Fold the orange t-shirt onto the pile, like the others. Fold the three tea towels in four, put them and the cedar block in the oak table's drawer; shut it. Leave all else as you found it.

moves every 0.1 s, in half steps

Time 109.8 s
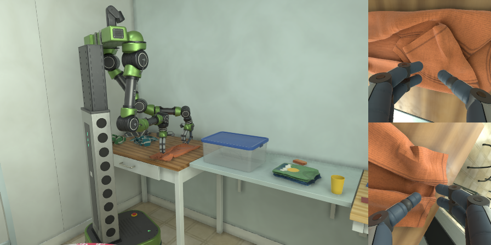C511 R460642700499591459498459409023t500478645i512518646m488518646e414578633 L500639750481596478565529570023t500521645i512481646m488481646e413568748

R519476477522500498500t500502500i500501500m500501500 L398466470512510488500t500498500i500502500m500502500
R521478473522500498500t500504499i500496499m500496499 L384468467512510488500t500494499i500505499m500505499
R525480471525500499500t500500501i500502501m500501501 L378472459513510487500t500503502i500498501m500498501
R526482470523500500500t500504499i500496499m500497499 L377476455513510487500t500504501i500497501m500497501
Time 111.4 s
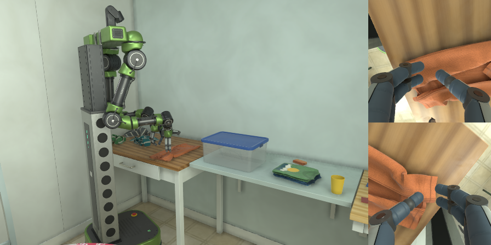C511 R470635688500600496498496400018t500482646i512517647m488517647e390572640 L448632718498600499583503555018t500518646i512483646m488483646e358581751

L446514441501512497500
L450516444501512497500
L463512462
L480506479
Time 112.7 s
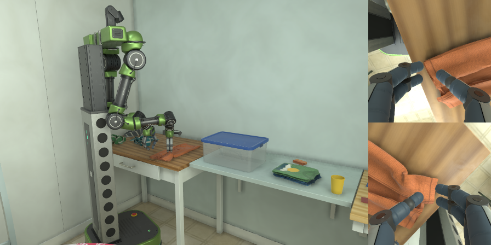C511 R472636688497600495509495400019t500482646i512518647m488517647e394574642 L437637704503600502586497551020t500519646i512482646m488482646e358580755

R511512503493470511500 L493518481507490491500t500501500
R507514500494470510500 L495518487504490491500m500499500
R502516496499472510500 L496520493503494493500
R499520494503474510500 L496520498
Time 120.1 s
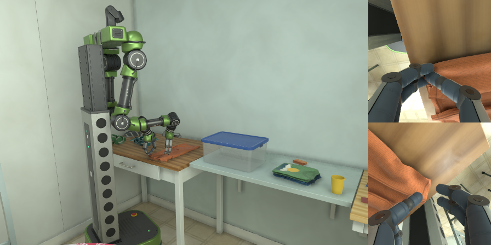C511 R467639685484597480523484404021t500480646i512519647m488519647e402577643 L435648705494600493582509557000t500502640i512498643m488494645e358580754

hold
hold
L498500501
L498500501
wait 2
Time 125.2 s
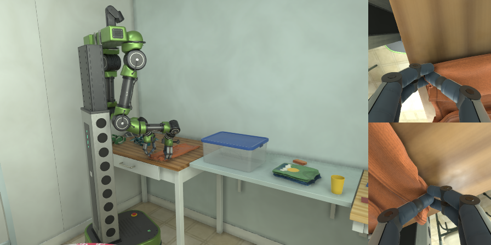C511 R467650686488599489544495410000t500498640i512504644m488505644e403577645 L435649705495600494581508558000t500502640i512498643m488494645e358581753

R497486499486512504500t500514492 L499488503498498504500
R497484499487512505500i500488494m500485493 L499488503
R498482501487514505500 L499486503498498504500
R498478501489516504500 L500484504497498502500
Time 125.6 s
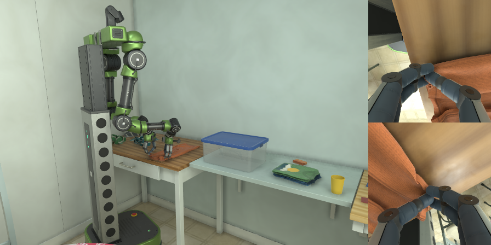C511 R466648686484597483537490408000t500498640i512503643m488505644e404578644 L435647705493599492581510558000t500502640i512498643m488494645e358580753

R498474501488518503500 L501478506495498503500
R497468502488518503500t500515492i500488494 L502472508494498506500
R498464504486518504500 L502466508494498506500
R496458505486518504500 L502462508494498506500
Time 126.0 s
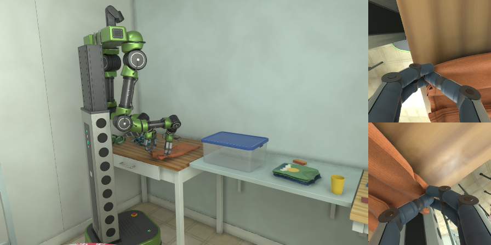C511 R466643686481595478528483405000t500498641i512503643m488505645e405578643 L435642707490599489580514559000t500502640i512498643m488494645e357580753

R498458504488518503500 L502460508494498506500
R498468504492514502500m500484492 L501470506
hold
hold
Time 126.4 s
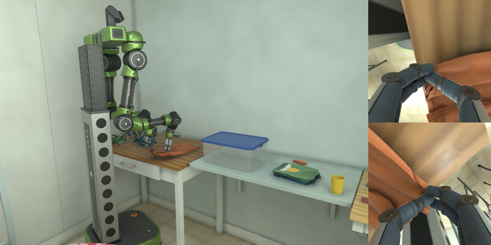C511 R466638687478594475521480404000t500498641i512503644m488505645e406578643 L436638708488598487579517559000t500502640i512498643m488494645e357580753

Ri500487494
hold
Rt500515491
R502490503499502498500i500487493 L503490505
R510474508496508498500 L505472513498500501500
R515458514495514496500 L513456522497498502500
R520450518495516496500 L516448527496498505500
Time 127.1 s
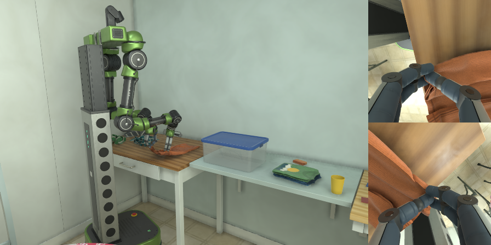C511 R467635688478594474518478404000t500498641i512503644m488505645e407578644 L437634709488598486579518559000t500502640i512498643m488494645e357580752

R522450522497518495500 L518448531496496505500
R524450525497516495500 L522450533496498505500
R525454527497518495500 L523452535496498505500
R526456529495518496500 L526454536496498505500
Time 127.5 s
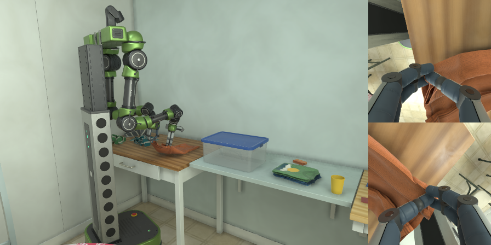C511 R471627692478594474508476403000t500498641i512503644m488505645e411579645 L440626714485597483577522560000t500502640i512498643m488494645e358581750

R528458532497516495500 L528456539498496504500
R529460534499514494500 L529460541
R533460539501512495500 L534460545
R534460541501512495500 L537460546500498500500
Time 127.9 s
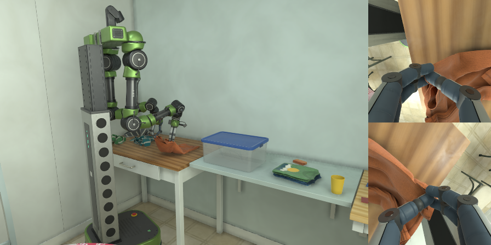C511 R476620697478594475498474403000t500498641i512503644m488505645e417580648 L445619721484597482576524561000t500502640i512498643m488494645e362581748

R537460546501512495500 L540462551
R540462548501512495500 L543462553500498500500
R541464550501512495500 L545464555
R542466552500512493500 L547464556501498502500
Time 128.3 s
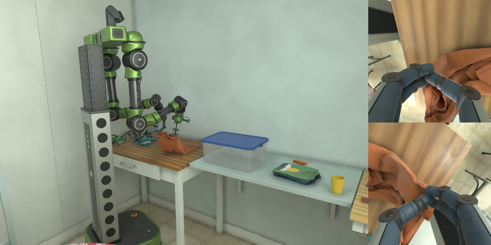C511 R483614705479595477491475404000t500498641i512503644m488505645e425581653 L452613730484597481575525561000t500502640i512498643m488494645e368581746

R543468553502512492500 L547468558501498502500
R545472555502512492500 L547472558
R543478553503512493500 L547478558500498500500
R543484553503512493500 L547484558500498500500
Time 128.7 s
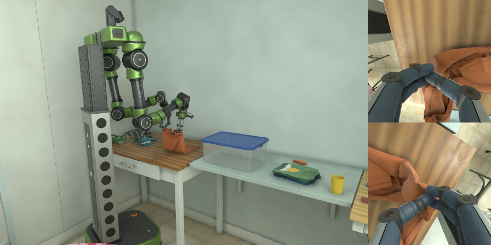C511 R491609714482596479484476404000t500498641i512503644m488505645e433581659 L461609739483597481574525562000t500502640i512498643m488494645e376581746

R542490552501510495500 L546492557
R542496552500508496500 L547498556500498500500
R543502553499506498500 L547504556501496502500
R545508555499506498500 L548510557
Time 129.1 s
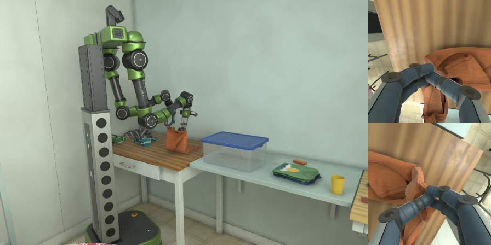C511 R497608722483597480479477405000t500498641i512503644m488505645e441579666 L468608747483597480573526563000t500502640i512498643m488494645e384579747

R546514557499506498500 L549514559501496502500
R546520557499506498500 L549520559500496500500
R546524557499506498500 L547524558500496500500
R543526556499506498500 L547528558500496500500
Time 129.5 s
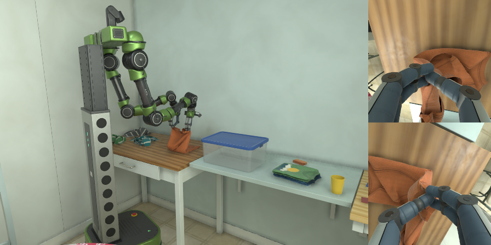C511 R505611731482596480475476406000t500498641i512503644m488505645e448577673 L476610757482596480572527565000t500502640i512498643m488494645e392577749

R541528553499506498500 L545530555500496500500
R539528549499506498500 L542532552500496500500
R537530546499506498500 L539532546500496500500
R532530542499506498500 L534532541501496502500
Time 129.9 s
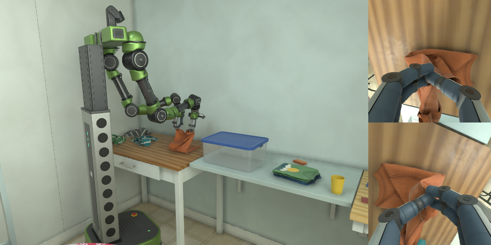C511 R513617741482596479472475407000t500498641i512503644m488505645e454574679 L485616767482596479570528566000t500502640i512498643m488494645e399575752

R526530536499506498500 L529532536501496502500
R521530532 L526530531501496502500
R519530528499502498500 L524532528498496501500
R519534528498502501500 L523532526497496502500
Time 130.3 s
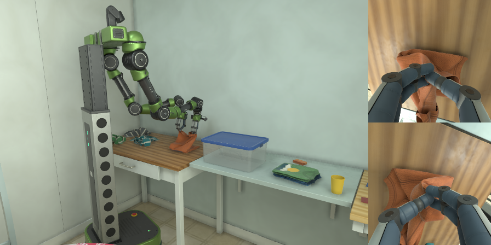C511 R517622746481596479469474408000t500498641i512503644m488505645e459571684 L490622773481596478568529568000t500502640i512498643m488494645e404573755

R520534525 L521536527498496504500
R519536524498502501500 L521538527498496504500
R518538522498502501500 L520540525498496504500
R516540523498502501500 L518540522
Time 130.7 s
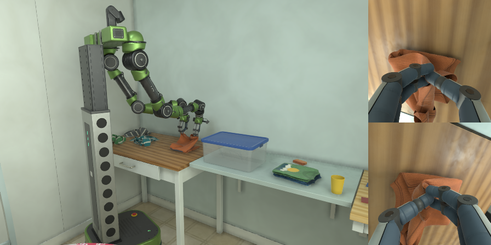C511 R521628751480595478469472409000t500498641i512503644m488505645e463567688 L493628777479595476565532569000t500502640i512498643m488494645e409570757

R512542521497502502500 L516542519498498504500
R511542519 L515544517498498504500
R509544515497502499500 L514546515498496504500
R508546514498502501500 L511548514498496504500
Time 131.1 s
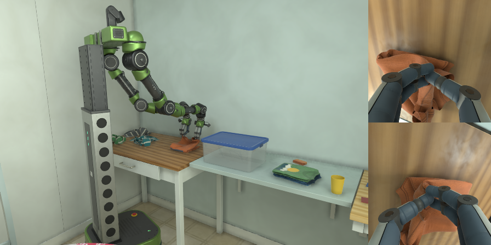C511 R523636754479595476468470410000t500498641i512503644m488505645e467563693 L496636780477594474564535569000t500502640i512498643m488494645e415566760

R507548512498502501500 L507548512497496502500
R503548510498502501500 L505550509498496504500
R501540506 L503540505
R499524503 L501524502
